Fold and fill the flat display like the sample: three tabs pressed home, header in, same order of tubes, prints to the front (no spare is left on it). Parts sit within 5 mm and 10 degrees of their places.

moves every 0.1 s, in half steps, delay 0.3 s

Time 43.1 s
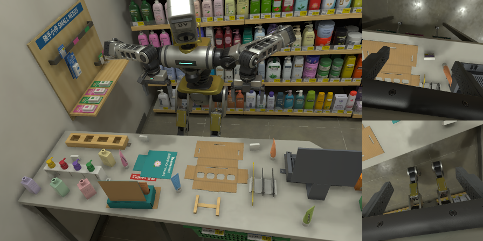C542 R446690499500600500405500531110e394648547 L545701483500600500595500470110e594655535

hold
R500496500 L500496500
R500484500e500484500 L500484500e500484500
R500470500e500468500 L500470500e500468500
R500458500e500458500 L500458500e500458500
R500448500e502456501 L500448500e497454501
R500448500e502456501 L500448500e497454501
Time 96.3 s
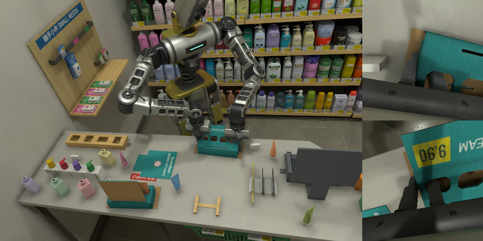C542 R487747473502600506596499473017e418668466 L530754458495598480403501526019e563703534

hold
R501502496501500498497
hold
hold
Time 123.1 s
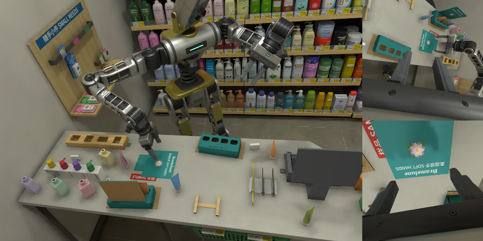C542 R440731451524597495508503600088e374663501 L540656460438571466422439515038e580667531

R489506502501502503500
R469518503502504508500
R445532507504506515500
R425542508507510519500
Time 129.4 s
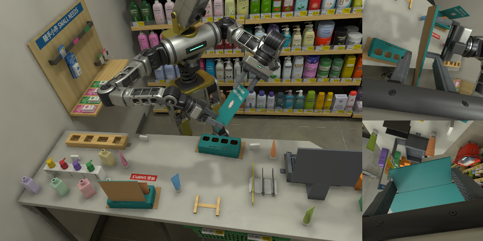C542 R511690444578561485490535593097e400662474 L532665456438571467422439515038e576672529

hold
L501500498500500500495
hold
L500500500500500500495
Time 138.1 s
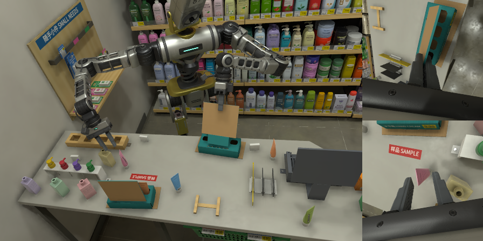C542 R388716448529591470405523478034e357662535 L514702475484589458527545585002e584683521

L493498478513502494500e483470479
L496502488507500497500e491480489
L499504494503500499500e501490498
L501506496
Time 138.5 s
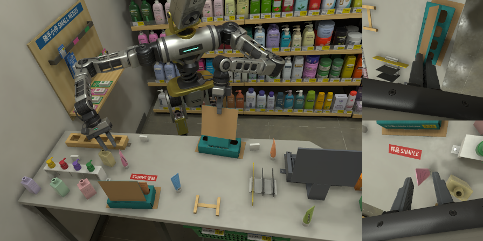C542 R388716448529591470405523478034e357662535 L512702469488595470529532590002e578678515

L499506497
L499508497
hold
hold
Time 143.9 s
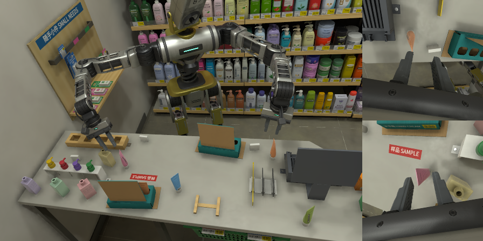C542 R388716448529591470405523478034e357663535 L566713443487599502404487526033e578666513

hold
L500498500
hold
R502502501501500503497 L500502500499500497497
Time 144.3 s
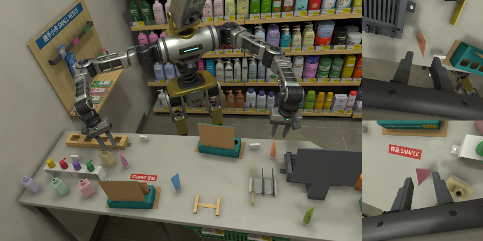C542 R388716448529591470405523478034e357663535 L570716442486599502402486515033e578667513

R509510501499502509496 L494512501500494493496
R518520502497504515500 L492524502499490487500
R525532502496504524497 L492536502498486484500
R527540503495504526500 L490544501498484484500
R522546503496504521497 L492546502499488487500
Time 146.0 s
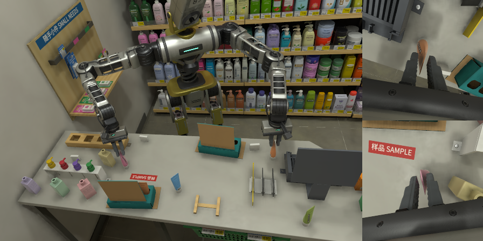C542 R395731449506594467402500482012e359664529 L567731442500600500400500502014e578673514

R500500500500500500497 L500500500500500500497
hold
L500500500500500500497
hold
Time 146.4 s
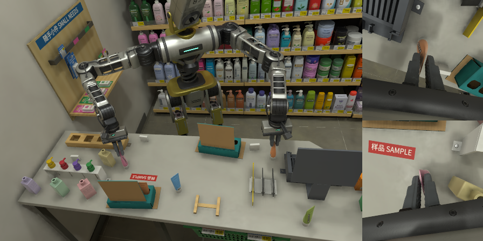C542 R395731449506594467402500482002e359664529 L567731442500600500400500502007e578673514

hold
hold
hold
hold
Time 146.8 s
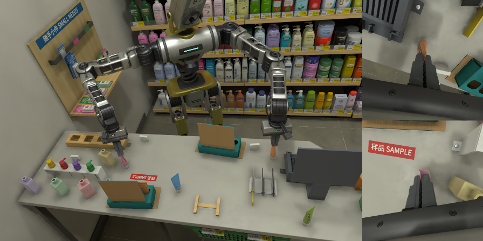C542 R395731449506594467402500482002e359664529 L567731442500600500400500502002e578673514

hold
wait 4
R500494500 L500496500
R500488500 L500490500
R503480502 L501480503
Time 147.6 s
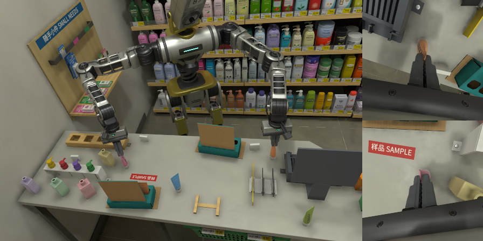C542 R395731449506594467402500482002e359664529 L567731442500600500400500502002e578673514

R509470508500498500500 L500472507
R519456515500494500500 L497462515
R529446522499490502500 L494452523
R544438532499488502500 L492442533
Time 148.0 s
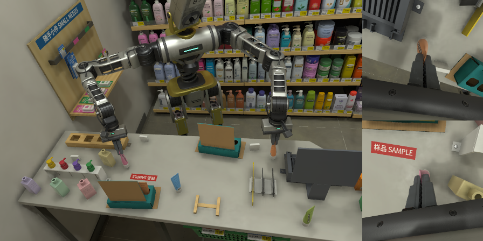C542 R395727450506594467402500482002e358663530 L567727443500600500400500502002e579672514

R555430539501486503500 L490436544
R565426546501482503500 L490436551
R574428552499478502500 L490442551
R579428555498478503500 L489450545
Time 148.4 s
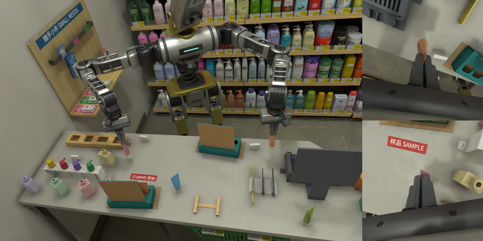C542 R404713456508594467404498474002e358662532 L565715450500600500400500502002e586667519

R579426558499478504500 L492460538
R580426556501478503500 L495474526
R580426556499478502500e523482443 L497486515
R580426556499478502500e529472435 L498494506
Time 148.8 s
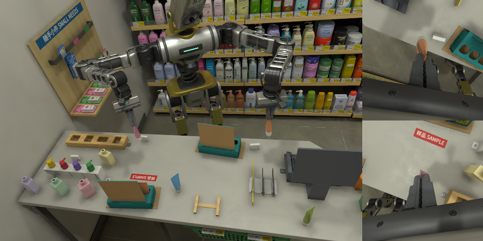C542 R421697468510594467409495459002e359662528 L563704460500600500400500502002e592663525

R580426556498476503500e540462426 L499498502
R582426557498476503500
R583428555499478502500
R582438550499478502500
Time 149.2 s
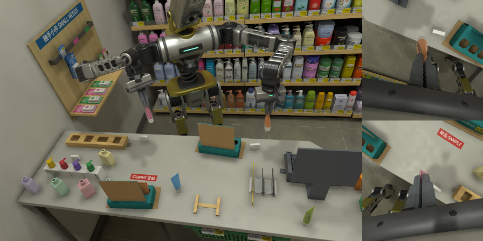C542 R438681480514593467417493444002e365656514 L563702462500600500400500502002e593663525

R584452544499478502500
R584476532499478502500
R585502521498478503500e574464453
R584530508498478503500
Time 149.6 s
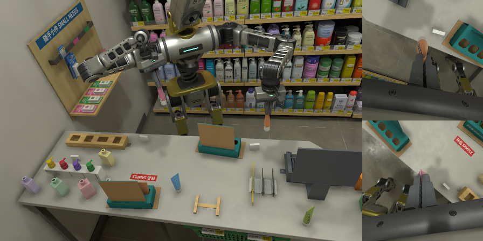C542 R456668491517593468428490432002e381644498 L563702462500600500400500502002e593663525

R585552499497478501500
R586572490497476501500
R585582484496476502500
R587586481494478501500
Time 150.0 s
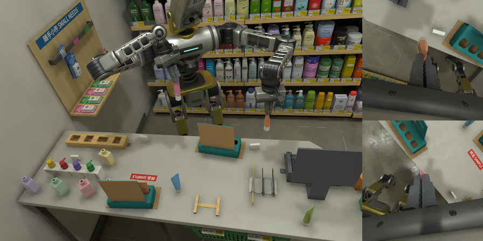C542 R474673493520593469440487421002e397640488 L563702462500600500400500502002e593663525

R587586481494478501500
R581584479496478502500
R573580477496480502500
R561572473496484499500e541534489
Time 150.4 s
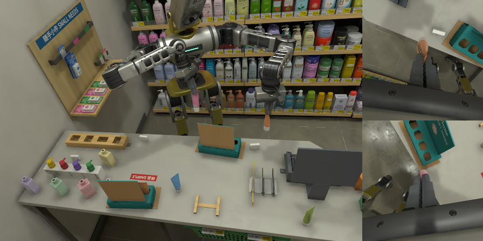C542 R493691489523593470454483413002e414648479 L563702462500600500400500502002e593663525

R548562467496486499500
R529550460497490501500
R514542454498492499500
R501532452
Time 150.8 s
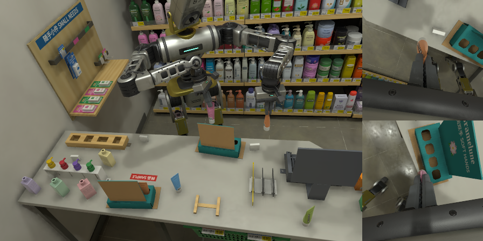C542 R507707484525592471466480408002e424656476 L563702462500600500400500502002e593663525

R492524454
R489516462
R489512469
R493508478
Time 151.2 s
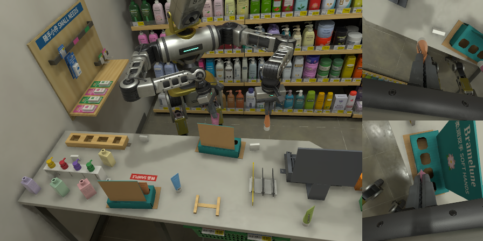C542 R508714474527592471469480407002e422661476 L563702462500600500400500502002e593663525

R496504488
R499500494
R499500497499500502500
hold
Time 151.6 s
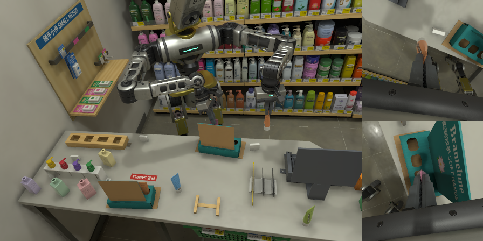C542 R506716469527592471469480407002e420662477 L563702462500600500400500502002e593663525

hold
hold
hold
hold
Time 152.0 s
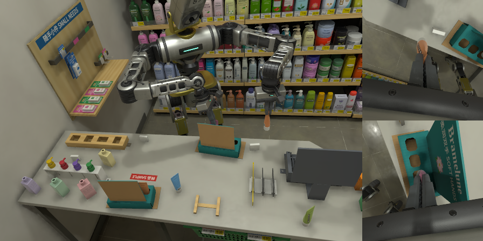C542 R506716469526592471470479407002e420662477 L563702462500600500400500502002e593663525

R501500503
R499500504
R498500506
R497500505
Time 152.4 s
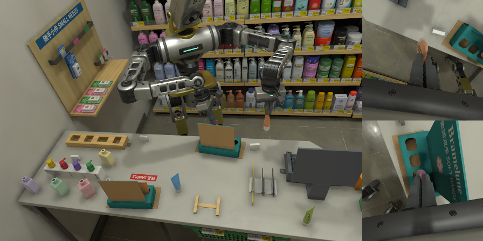C542 R506716469526592471470479407002e420662477 L563702462500600500400500502002e593663525

R497502505
R498502506
R498502506
R499500504
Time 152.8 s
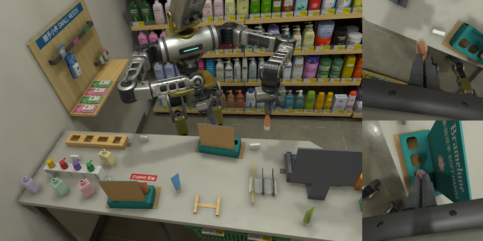C542 R506716470526592471469479407002e420662477 L563702462500600500400500502002e593663525

hold
R499500502
hold
R500500500
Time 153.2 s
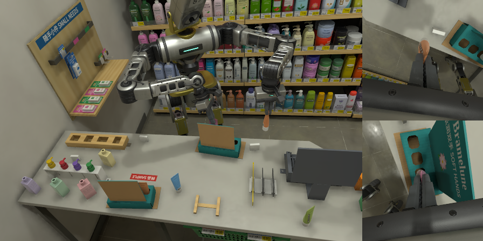C542 R505716471526592471470479407002e420662477 L563702462500600500400500502002e593663525

hold
hold
hold
hold
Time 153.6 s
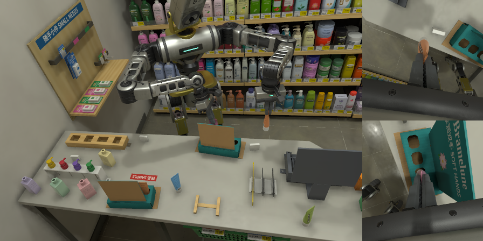C542 R505717471526592471470479407002e420662477 L563702462500600500400500502002e593663525

hold
hold
hold
hold
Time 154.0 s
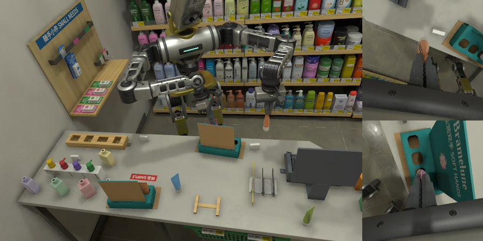C542 R505717471526592471470479407002e420662477 L563702462500600500400500502002e593663525

hold
hold
hold
hold
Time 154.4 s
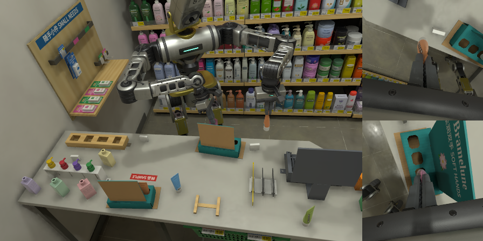C542 R505717471526592471470479407002e420662477 L563702462500600500400500502002e593663525

R500504500
R501510498
R501518498
R500526500
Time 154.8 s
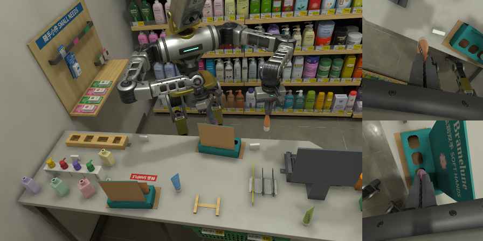C542 R505717471526592471470479407002e420663477 L563702462500600500400500502002e593663525

R500536500
R500542500
R501538498
R499530497
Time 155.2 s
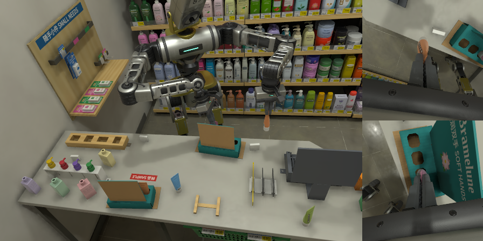C542 R505722471526592471470479407002e420666477 L563702462500600500400500502002e593663525

R498522499e497508501
R498514499
R499508494
R499504490
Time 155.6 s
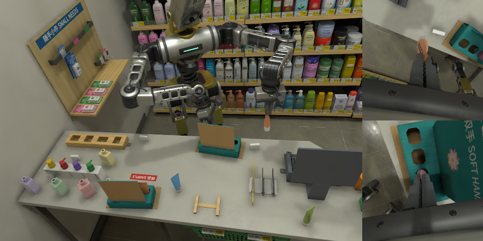C542 R505729470526592471470479407002e420669477 L563702462500600500400500502002e593663525

R499500490
hold
hold
hold
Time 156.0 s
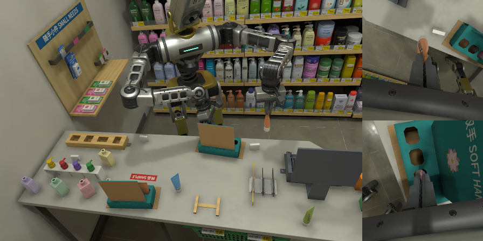C542 R505730469526592471470479407002e420670477 L563702462500600500400500502002e593663525

hold
hold
hold
hold
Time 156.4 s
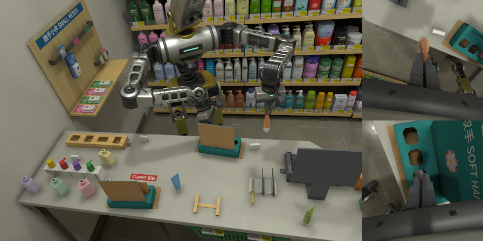C542 R505730469526592471470479407002e420670477 L563702462500600500400500502002e593663525

hold
hold
hold
hold
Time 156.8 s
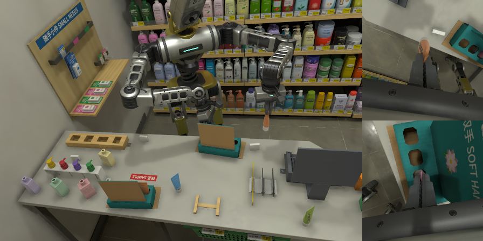C542 R505730469526592471470479407002e420670477 L563702462500600500400500502002e593663525

hold
hold
hold
hold
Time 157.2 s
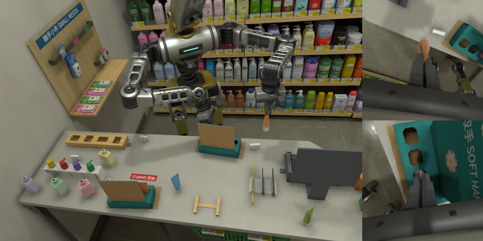C542 R505730469526592471470479407002e420670477 L563702462500600500400500502002e593663525

hold
hold
hold
hold
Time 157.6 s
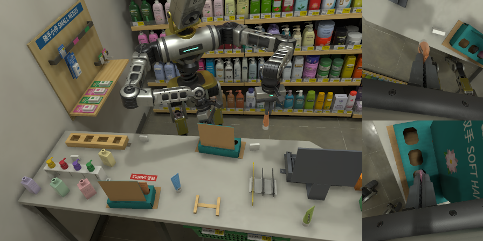C542 R505730469526592471470479407002e420670477 L563702462500600500400500502002e593663525

hold
hold
hold
hold
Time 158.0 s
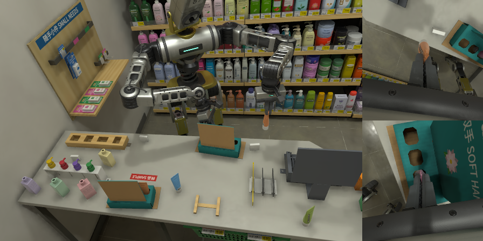C542 R505730469526592471470479407002e420670477 L563702462500600500400500502002e593663525

hold
hold
hold
hold
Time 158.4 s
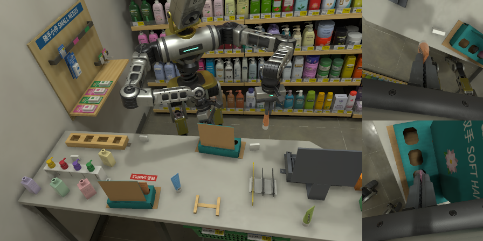C542 R505730469526592471470479407002e420670477 L563702462500600500400500502002e593663525

hold
hold
hold
hold
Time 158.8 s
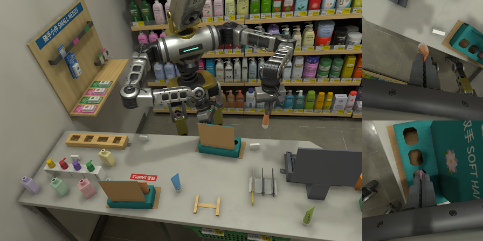C542 R505730469526592471470479407002e420670477 L563702462500600500400500502002e593663525

hold
hold
hold
hold
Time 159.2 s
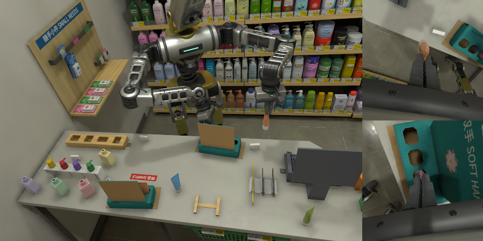C542 R505730469526592471470479407002e420670477 L563702462500600500400500502002e593663525

hold
hold
hold
hold
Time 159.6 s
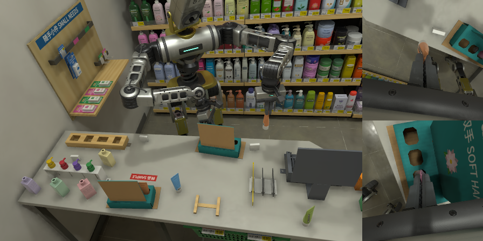C542 R505730469526592471470479407002e420670477 L563702462500600500400500502002e593663525

hold
R500500500500500500511 L495498504499494502500
L487494508497488501500
L477490513496476502500
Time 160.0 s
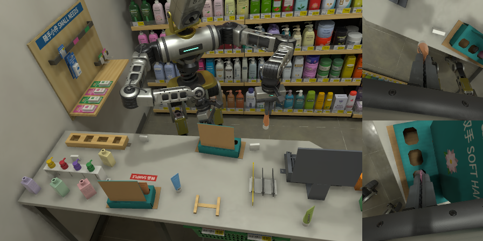C542 R505730469526592471470479407002e420670477 L563702462500600500400500502002e593663525

R500500500500500500513 L466486518495462504500
L453486527494448506500
R499498502 L445490533493438507500
R498488503 L438500535492428509500
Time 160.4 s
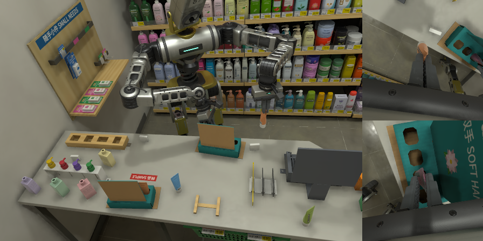C542 R505730469526592471470479407026e420670477 L558700465499600497401498484002e594663527

R494472506 L433512535491422511500
R484452506501508498500 L436526532492424512500
R471436507505518496500e472464503 L440536525494428513500
R452442518508534496500e461466505 L449540512494438513500
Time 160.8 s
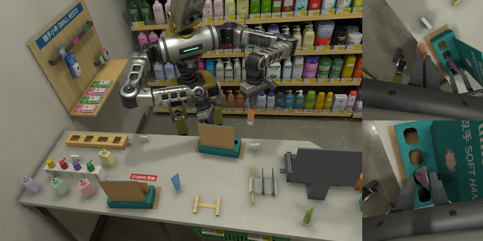C542 R505728469526592471470479407026e419668477 L545700472496599489422490438002e596664528

R433454528509550494507e457478510 L455540499495450511500
R418476532510562492500e445492514 L462538484497464508500
R413492526511568488500e439504519 L471532471498478506500
R421500496511570488500e441506521 L477524463498488503500
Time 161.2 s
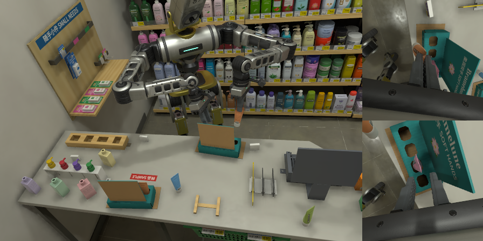C542 R495716473522592469447485416033e412662478 L534708475494598482458481411002e594669527

R432502457508572488500 L483520460499494502500
R446502418506572487500 L488514463
R454502392506572487500 L491512470
R459500381503570488500 L494508479
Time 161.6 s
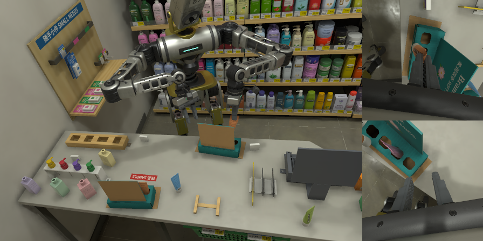C542 R478714472514593466411496454033e399663483 L528714468494598480469479407002e588672522

R459500381499570487500 L496504488
R459498381497570486500e508498496
R459498381496570485500
R456500382494570484500
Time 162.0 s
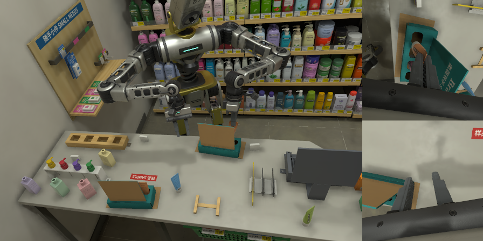C542 R468715448503593464400506506033e396665484 L527716463493598480470479407002e585673519

R457506387494568484500
R463508408492556487500
R474506435493540493500
R487502465496520495500 L500500500
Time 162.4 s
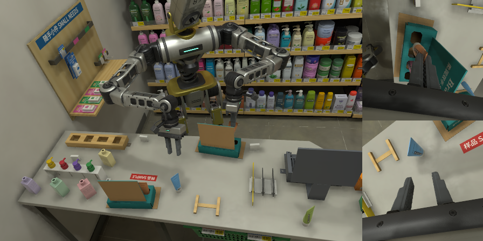C542 R458715423494592462418518555033e400666482 L526716463493598480470479407002e585673519

hold
hold
hold
hold
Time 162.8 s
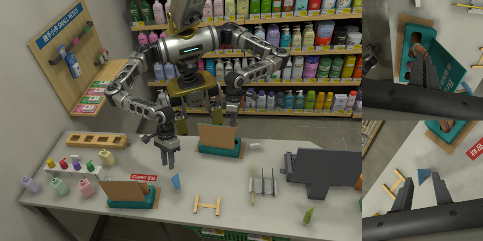C542 R454716414491592461431523569033e403667481 L527716463493598480470479407002e585673519

hold
hold
R501500498
hold
